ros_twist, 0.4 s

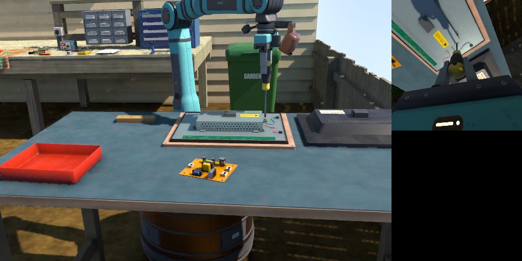R 410 318 1058, 1 1 -100, -91 41 0, 31. Base. Camera 1706 240 1296, -93 -12 -33, -12 99 -4

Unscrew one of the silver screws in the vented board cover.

twist: {linear: {x: -0.003, y: 0.004, z: -0.002}, angular: {x: 0.01, y: -0.01, z: -1.98}}
gripper: {position: 0.000}
cmd_vel: {linear: {x: 0.000, y: 0.000}, angular: {z: 0.000}}
